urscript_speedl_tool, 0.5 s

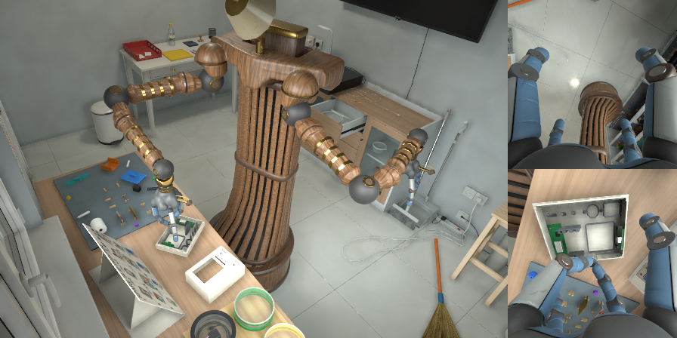R -307 1177 1098, 1 100 -6, -92 -2 -40, 5, tips 0 -12 178, 116 0 177, 0 13 179, -124 0 174. L 749 1068 1276, 0 100 0, 23 0 -97, 195, tips 0 110 179, 110 0 179, 0 -110 179, -110 0 179. Base. Camera 1279, 4 62 79, 100 -6 0

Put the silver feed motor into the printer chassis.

speedl(in_tool([0.113, -0.101, 0.008, 0.00, 0.00, -0.12]), a=5) # right
rq_move(255) # right
set_thumb([0.000, 0.000, 0.000]) # right
set_index([0.000, 0.000, 0.000]) # right
set_middle([0.000, 0.000, 0.000]) # right
set_ring([0.000, 0.000, 0.000]) # right
speedl(in_tool([0.000, 0.000, 0.000, 0.00, 0.00, 0.00]), a=5) # left
rq_move(0) # left
set_thumb([0.000, 0.000, 0.000]) # left
set_index([0.000, 0.000, 0.000]) # left
set_middle([0.000, 0.000, 0.000]) # left
set_ring([0.000, 0.000, 0.000]) # left
set_base([0.000, 0.000, 0.000])
